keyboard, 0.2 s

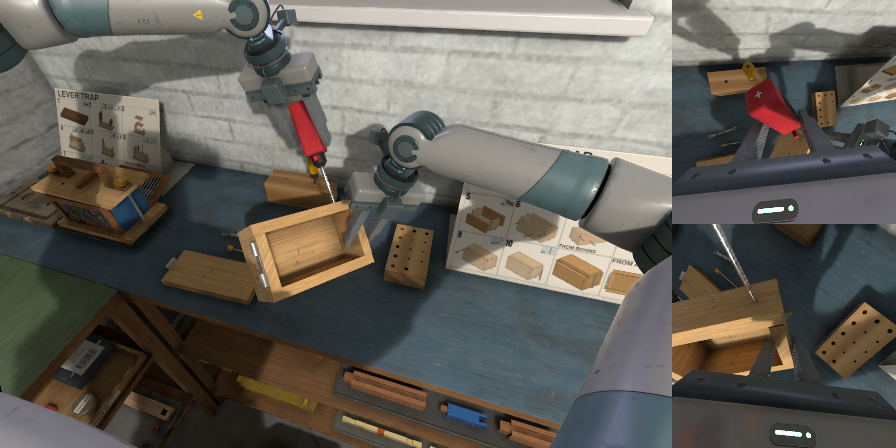R 23 507 466, -33 94 10, 93 31 22, 29. L -64 349 596, 27 95 18, 94 -22 -27, 56. Base. Camera 636, -3 70 71, 100 4 0

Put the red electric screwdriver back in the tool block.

R> x29 L> x9
